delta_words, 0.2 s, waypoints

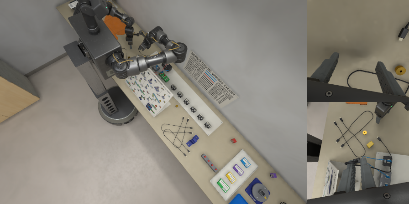R -37 1145 888, -41 88 24, 52 0 86, 12. L -155 1439 1144, 0 100 -1, 6 -1 -100, 72. Base. Camera 2284, 6 94 32, 100 -6 0

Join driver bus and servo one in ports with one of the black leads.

R down 1 near 1 tipaway 0 close 11 L right 47 down 3 near 66 tipaway 1 cw 3 B500500501
